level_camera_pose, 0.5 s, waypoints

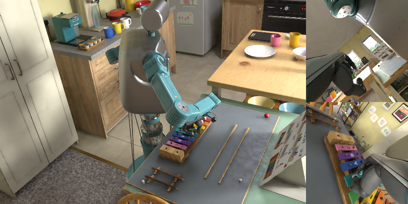R 112 1042 1268, 0 100 5, -100 -1 3, 3, tips 18 33 106, 18 57 109, 6 45 62. L 17 917 1909, 61 64 -46, -51 76 39, 19, tips 16 -23 106, 17 -71 108, 7 -44 74. Base. Camera 1098, -5 54 84, 100 9 0
R528761567500600505400499503003t500500500i500500500m500500500 L504729727561564454449576539019t500500500i500500500m500500500 B500500500

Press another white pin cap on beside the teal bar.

R528754567499600504400499503015t500492501i499510499m500499505 L504729727560565453448576540020
